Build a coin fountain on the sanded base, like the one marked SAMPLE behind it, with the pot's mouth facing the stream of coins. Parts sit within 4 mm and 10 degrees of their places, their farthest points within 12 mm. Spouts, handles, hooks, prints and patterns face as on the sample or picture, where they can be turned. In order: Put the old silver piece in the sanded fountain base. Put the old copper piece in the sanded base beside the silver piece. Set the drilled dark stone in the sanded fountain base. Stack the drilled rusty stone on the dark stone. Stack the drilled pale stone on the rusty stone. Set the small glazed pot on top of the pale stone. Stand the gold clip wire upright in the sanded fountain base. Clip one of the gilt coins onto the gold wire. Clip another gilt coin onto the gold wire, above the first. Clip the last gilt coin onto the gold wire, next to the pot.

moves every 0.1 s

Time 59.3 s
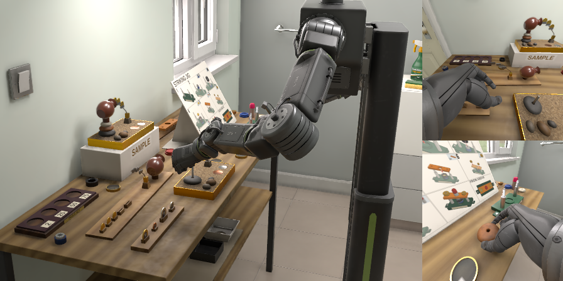C519 R540671745436577500500500600026t512513605i512566605m505538553r492535548l482535543e635604714 L479646604499576565600500501010t513477604i513445605m506463562r492466555l482467550e539591514

R471487440500484500500t503515497i502486497e494507498
R469488438500484500500t502517496i502484497e490510498
R469489438500484501500t501519496i502482497r500501499e487512498
R469488438500484501500t501521495i502481496
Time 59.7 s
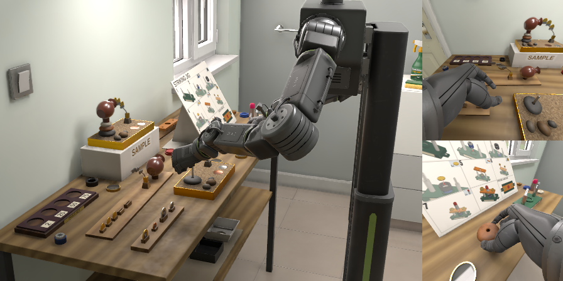C519 R530667725437577489483500599025t513514604i513566605m505538552r492536547l482536543e632607714 L479646604499576565600500501010t513477604i513445605m506463562r492466555l482467550e539591514

R469489439499483501500
R469488439499483500500
R469489438499483500500t502520496i502480496e476518496
R469488438499484500500e473519494
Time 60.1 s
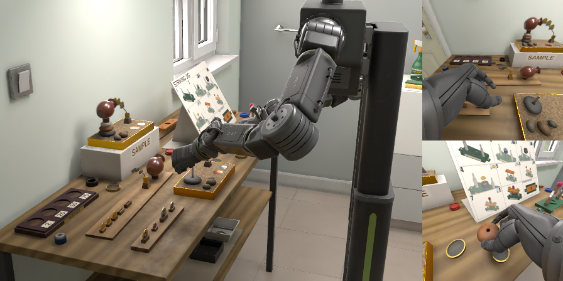C519 R519664705440577478465500594025t513514604i513566605m505538552r492536547l482536543e626613712 L479646604499576565600500501010t513477604i513445605m506463562r492466555l482467550e539591514

R469489438500484500500e470520493
R469488439500484500500e468521490
R469489438500484501500e466521488
R469488438499484501500
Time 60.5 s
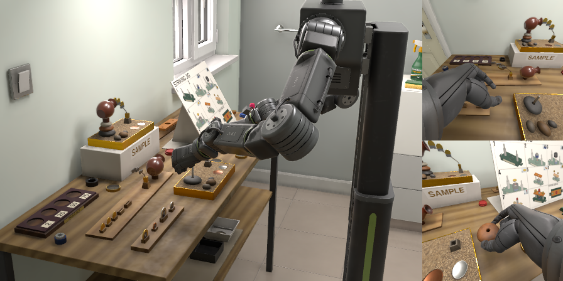C519 R509660685445577468450500586025t513514604i513565605m505538552r492536547l482536543e616620709 L479646604499576565600500501010t513477604i513445605m506463562r492466555l482467550e539591514

R469488438499483501500
R469488438499483500500
R469489438499483500500e457516481
R469489438499484500500e455514479
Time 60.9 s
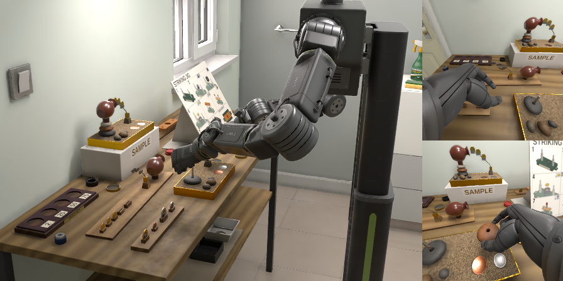C519 R498657664452577458435500576025t513514605i513565605m505538552r492536547l482536543e603626702 L479646604499576565600500501010t513477604i513445605m506463562r492466555l482467550e539591514

R469489439500484500500e453512479
R469488439500484500500e453509477
R471489443500485500500e455506477
R474491449499486500500e459503479
